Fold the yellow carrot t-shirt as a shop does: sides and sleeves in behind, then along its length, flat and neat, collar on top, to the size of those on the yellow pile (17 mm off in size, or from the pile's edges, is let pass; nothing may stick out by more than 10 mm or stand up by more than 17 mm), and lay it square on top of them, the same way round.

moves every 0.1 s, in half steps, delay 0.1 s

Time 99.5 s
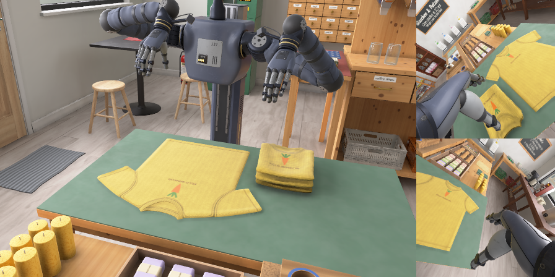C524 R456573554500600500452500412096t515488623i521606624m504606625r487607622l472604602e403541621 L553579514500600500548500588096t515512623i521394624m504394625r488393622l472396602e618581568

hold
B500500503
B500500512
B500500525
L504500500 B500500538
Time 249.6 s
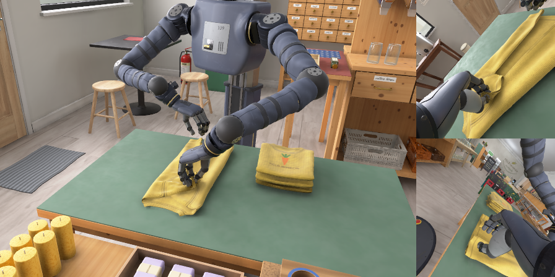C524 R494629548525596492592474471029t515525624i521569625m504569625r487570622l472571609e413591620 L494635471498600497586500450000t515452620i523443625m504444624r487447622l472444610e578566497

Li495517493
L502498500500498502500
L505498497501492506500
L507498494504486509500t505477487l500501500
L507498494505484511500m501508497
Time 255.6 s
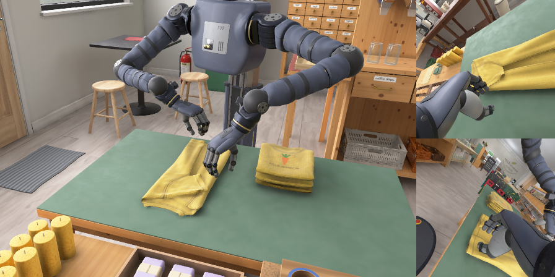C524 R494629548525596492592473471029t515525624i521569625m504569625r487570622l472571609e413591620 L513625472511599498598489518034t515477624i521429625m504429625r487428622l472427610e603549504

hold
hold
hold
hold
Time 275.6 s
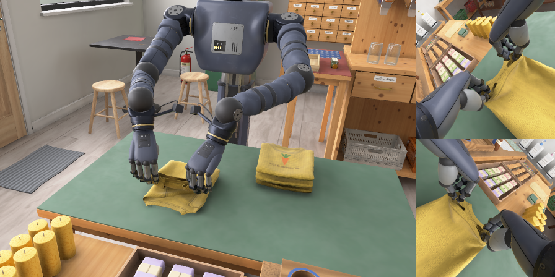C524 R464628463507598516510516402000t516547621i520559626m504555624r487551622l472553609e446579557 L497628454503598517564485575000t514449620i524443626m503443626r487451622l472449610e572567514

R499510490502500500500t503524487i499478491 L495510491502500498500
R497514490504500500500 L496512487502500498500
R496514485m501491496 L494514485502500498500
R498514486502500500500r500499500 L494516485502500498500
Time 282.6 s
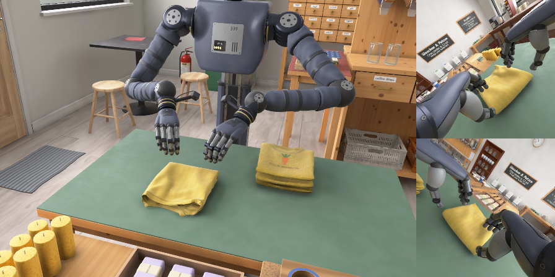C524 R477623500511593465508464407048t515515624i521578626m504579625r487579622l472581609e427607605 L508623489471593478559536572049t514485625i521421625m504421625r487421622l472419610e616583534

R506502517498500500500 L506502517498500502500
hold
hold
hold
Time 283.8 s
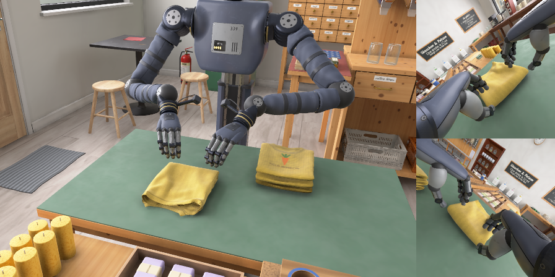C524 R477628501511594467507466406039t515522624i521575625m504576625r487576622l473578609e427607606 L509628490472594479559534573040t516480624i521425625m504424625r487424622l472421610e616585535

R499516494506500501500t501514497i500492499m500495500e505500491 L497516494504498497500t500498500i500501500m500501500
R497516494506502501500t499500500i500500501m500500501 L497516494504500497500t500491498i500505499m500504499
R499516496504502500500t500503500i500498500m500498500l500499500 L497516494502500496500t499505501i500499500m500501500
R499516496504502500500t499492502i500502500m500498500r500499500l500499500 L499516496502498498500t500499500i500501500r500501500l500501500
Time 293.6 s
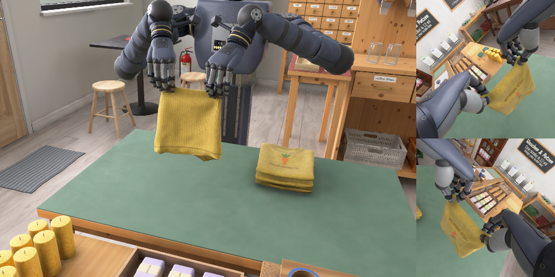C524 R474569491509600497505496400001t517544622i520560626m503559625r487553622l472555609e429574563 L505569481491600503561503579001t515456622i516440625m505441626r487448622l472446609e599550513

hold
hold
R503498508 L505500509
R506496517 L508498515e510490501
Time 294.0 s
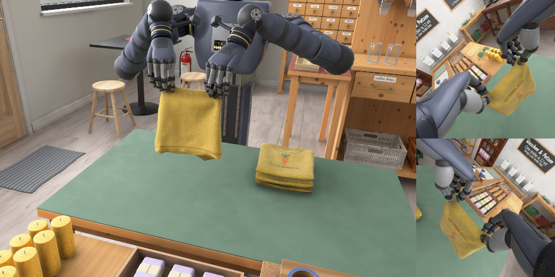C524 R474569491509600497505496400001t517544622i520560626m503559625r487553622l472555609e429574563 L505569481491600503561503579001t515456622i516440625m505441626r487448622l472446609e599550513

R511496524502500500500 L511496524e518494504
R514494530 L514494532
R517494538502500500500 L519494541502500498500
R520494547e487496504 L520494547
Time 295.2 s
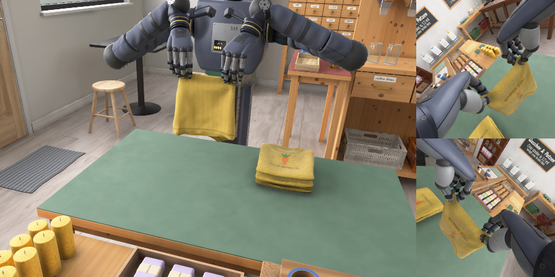C524 R486565517508600499505499400001t517544622i520560626m503559625r487553622l472555609e419565566 L517565506493600505560501580001t515456622i516440625m505441626r487448622l472446609e610548517

R503498508 L505498511
hold
hold
R500500500
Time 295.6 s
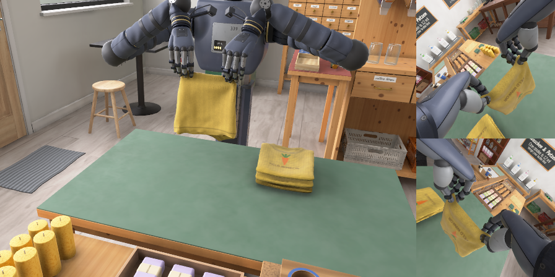C524 R486565518509600501505500400001t517544622i520560626m503559625r487553622l472555609e418562566 L518565508493600505560500580001t515456622i516440625m505441626r487448622l472446609e611548517

hold
B500500508
B500500523
L504500499 B500500541
R506498499 B500500555
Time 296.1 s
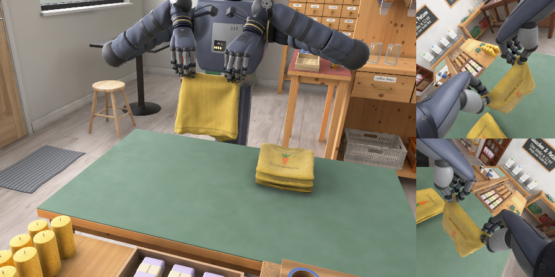C524 R488565518509600501506500400001t517544622i520560626m503559625r487553622l472555609e420562563 L519565508493600505559500581001t515456622i516440625m505441626r487448622l472446609e614548519

B500500562
B500500563
R499500502 B500500558
B500500546
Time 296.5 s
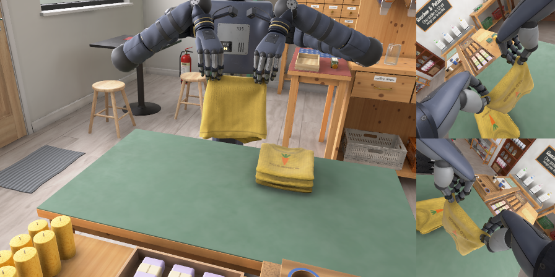C524 R507565512509600502523500403001t517544622i520560625m503559625r487553622l472555609e433562544 L540565508492600504545500589001t515456622i516440625m505441626r487448622l472446609e632548536

R497500501 B500500529
R496500500 B500500512
R494500499 L496500500
hold
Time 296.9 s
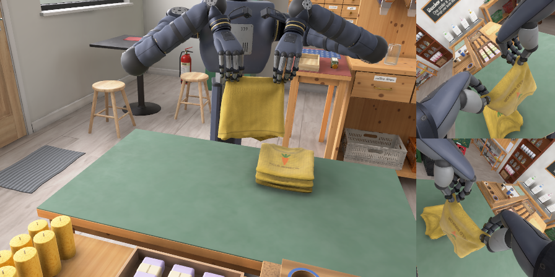C524 R521565510508600503534500406001t518544622i520560625m503558625r487553622l472555609e441562535 L554565510491600503534500594001t514456622i516440625m505441626r487448622l472446609e640548547

hold
hold
hold
R506500505e503492497 L505500502
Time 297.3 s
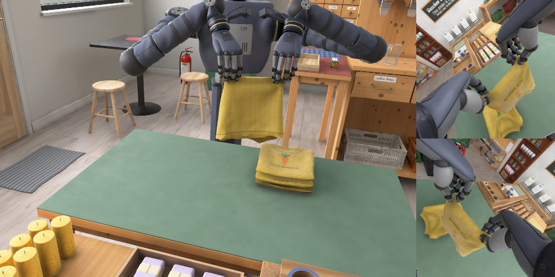C524 R520565510508600503534500406001t518544622i520560625m503558625r487553622l472555609e441562536 L553565510492600503534500594001t514456622i516440625m505441626r487448622l472446609e640548546

R511500509500502500500e502486495 L510500507500502500500
R517500512500504500500e510482492 L517500510501504498500
R524500515502506501500e517480488 L524502511501506498500
R532502521502506501500e520472485 L530502511502506501500
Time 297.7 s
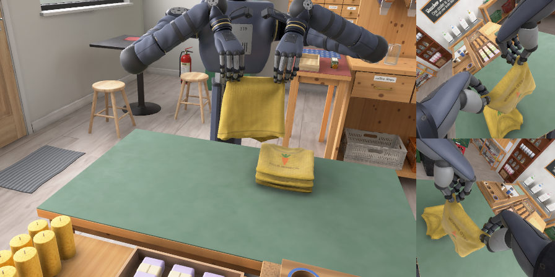C524 R522565512508600503533500406001t518544622i520560625m503558625r487553622l472555609e442560535 L555565511492600503535500594001t514456622i516440625m505441626r487448622l472446609e642548548

R538502524502508501500e525462483 L536502516502508501500
R546502530502510501500e531452479 L546502521503510499500
R553502537502510501500e539440478 L553502524503510499500
R561502541503512499500e549440478 L558504526503512499500
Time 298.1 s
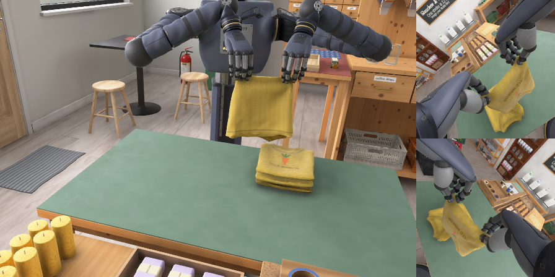C524 R531566517508600504527502404001t518544622i520560625m503558625r487553622l472555609e447552531 L563566515493600505541499591001t515456622i516440625m505441626r487448622l472446609e649548556

R564504542504512500500 L562504528503512499500
R566504543504512502500 L562504528503512497500
R564504542504512502500e570414492 L562504528503514497500
R561504541502512501500e555388499 L558504526503514499500
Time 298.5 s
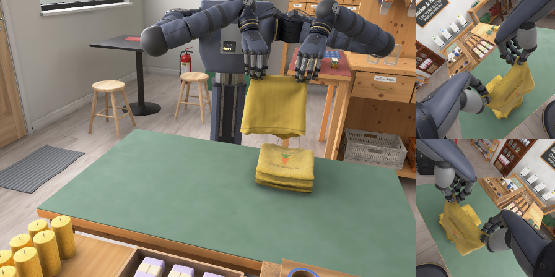C524 R544567526508600506518504402001t517544622i520560626m503558625r487553622l472555609e462543526 L576567521494600507549497587001t515456622i516440625m505441626r487448622l472446609e659547571

R553502537503512499500e558412507 L553502524503512499500
R549502533503510499500e558440509 L546502521503510499500
R539500524502508501500e552452511 L539502515503508499500
R530502520502506501500e542464510 L531502514501506498500
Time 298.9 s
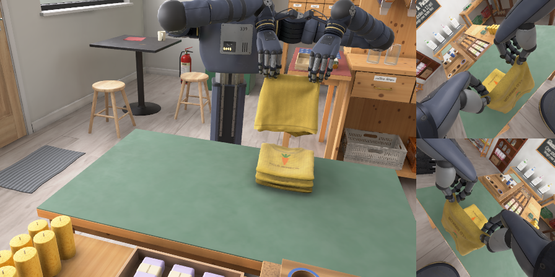C524 R557568534508599507510506401001t517544622i520560626m503558625r487553622l472555609e475524527 L588568526496599509557495582001t515456622i516440625m505441626r487448622l472446609e665544587

R525502518503506499500e531472510 L524502511501504498500
R518500515e522474510 L518502508501504498500
R514498508500502500500e516480507 L515500507
R506500505500502500500e509490504
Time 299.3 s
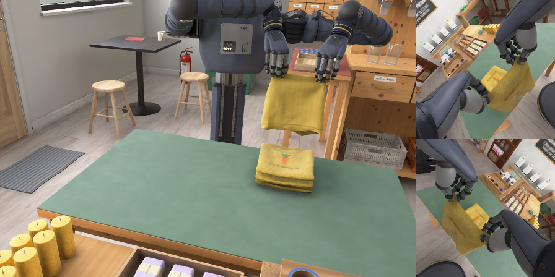C524 R563568538508599507505507400001t517544622i520560626m503558625r487553622l472555609e482517529 L594568529497599510560494580001t515456622i516440625m505441626r487448622l472446609e667541594

L502500501
R498500499
hold
hold
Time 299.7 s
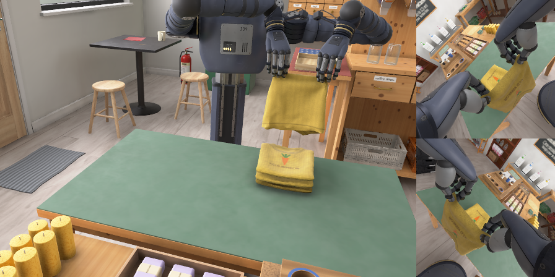C524 R564568539508599507505507400001t517544622i520560626m503558625r487553622l472555609e484515530 L595568529497599510560493580001t515456622i516440625m505441626r487448622l472446609e667541595

hold
hold
hold
hold
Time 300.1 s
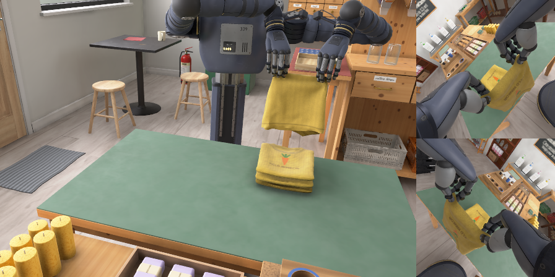C524 R564568539508599507505507400001t517544622i520560626m503558625r487553622l472555609e484515530 L595568529497599510560493580001t515456622i516440625m505441626r487448622l472446609e667541595

hold
hold
R501518503e504496502 L502518505502500501500
R502538505502500501500e506500501 L503538508503500499500
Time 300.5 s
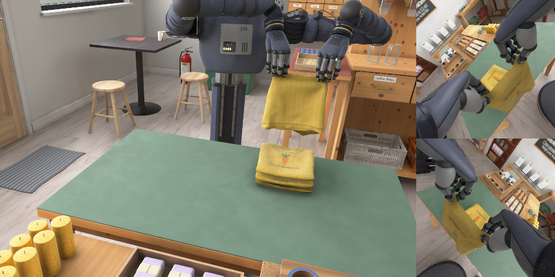C524 R564568539508599507505507400001t517544622i520560626m503558625r487553622l472555609e484516530 L595568529497599510560493580001t515456622i516440625m505441626r487448622l472446609e667541595

R503544508 L503544508
R504542506503500499500 L503542503
R502538505 L501538503503500499500
R501534503 L501534503
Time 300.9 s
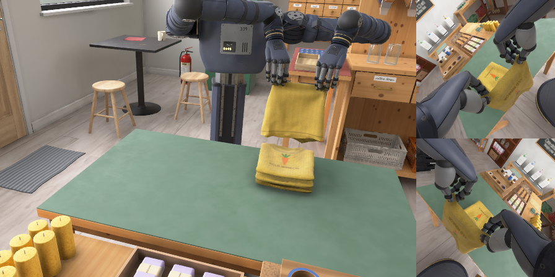C524 R564577540508599509505508400001t517544622i520560626m503558625r487553622l472555609e485518530 L596577530498599512560492579001t515456622i516440625m505441626r487448622l472446609e668540599

R499530502502500501500 L501530503
R499524502 L502524501501500498500
R500516500502500501500 L500516500
R500512500503500499500 L499512497501500498500
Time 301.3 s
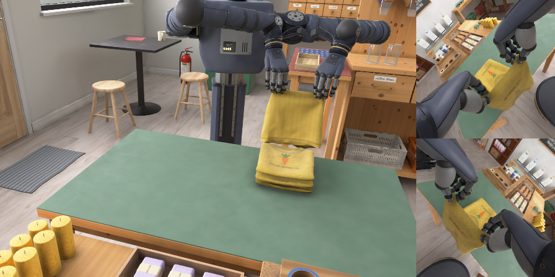C524 R565583541508599510505509401001t517544622i520560626m503558625r487553622l472555609e486522529 L596583531498599513560491579001t515456622i516440625m505441626r487448622l472446609e668541600

R498508495504500500500 L498508495503500499500
R494504489 L496504489503500497500
R494500480504500500500 L493500481503500497500
R492500474504500500500 L492500474503500497500
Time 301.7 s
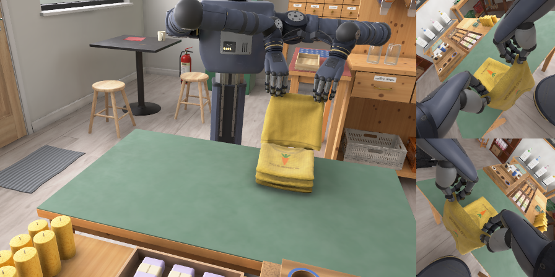C524 R564585540508599512505512401001t517544622i520560626m503558625r487553622l472555609e485523528 L596585530500599515560488579001t515456622i516440625m505441626r487448622l472446609e667542597

R488500468504502500500e478518495 L490500469504500495500
R487502466504502500500 L487500466
R488502464506500501500 L488502464503500497500
R490502465 L489502466503500497500
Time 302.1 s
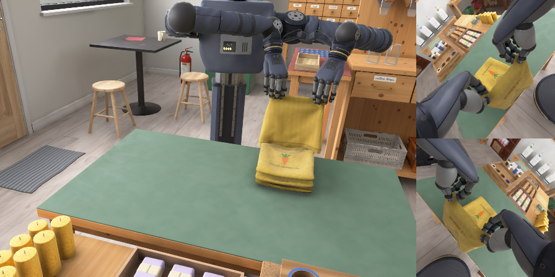C524 R562586533508598515504515401001t517544622i520560626m503558625r487553622l472555609e480526527 L593586523502598517560485579001t515456622i516440625m505441626r487448622l472446609e665547587

R489502466504500500500 L489502466503500497500
R488504468506500501500 L489504466504500495500
R489504466506500501500 L489506466504500495500
R490506465504500500500 L489506466504500495500
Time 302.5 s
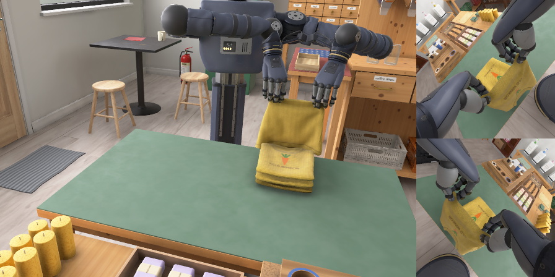C524 R560586526508598520504519402001t517544622i520560626m503558625r487553622l472555609e475528527 L591586516504598521560481578001t515456622i516440625m505441626r487448622l472446609e661551577

R489508466504500500500 L489508466
R489510466506500501500 L489508466503500497500
R489510466506500501500 L489508466504500495500
R488510468504500500500 L488510468504500495500e477504463
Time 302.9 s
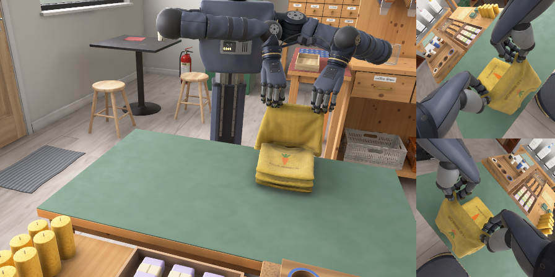C524 R558588518507597524504524403001t517544622i520560625m503558625r487553622l472555609e472531526 L589588509506597524559477577001t515456622i516440625m505441626r487448622l472446609e657554569

R489510471504500500500 L490512469504500495500e481502469
R491512472506502501500 L491512472
R491514472506502501500 L491512472503500497500
R491514472504502500500 L491514472504498495500
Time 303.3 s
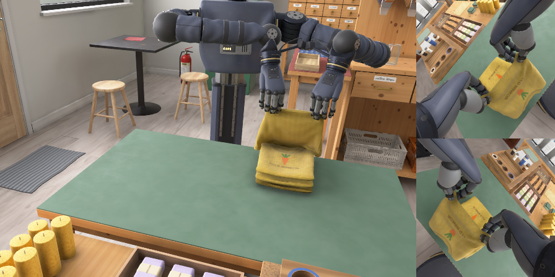C524 R556591512507596528504528404001t517544622i520560625m503558625r487553622l472555609e470533526 L587591502509596527558473577001t515456622i516440625m505441626r487448622l472446609e652555562

R491516472504500500500e496502500 L491516472504498495500
R490518474504500500500e496504500 L490518474503500497500
R490516474504502500500 L491518476503500497500
R491518476506502501500 L491518476504498495500
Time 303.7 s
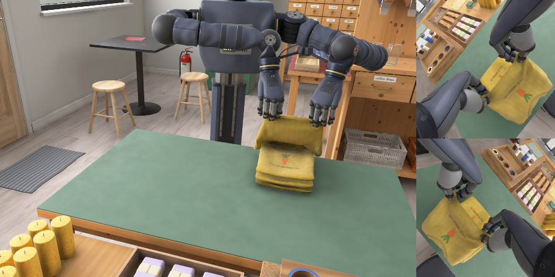C524 R554594506507595532504531405001t517544622i520560625m503558625r487553622l472555609e469535526 L585594496512595530557469576001t515456622i516440625m505441626r487448622l472446609e647557556

R492518474506500501500 L492516474
R492518474504500500500 L492518474503500497500
R491518476504502500500 L491520476503500497500
R491520476504502500500 L491520476503498497500
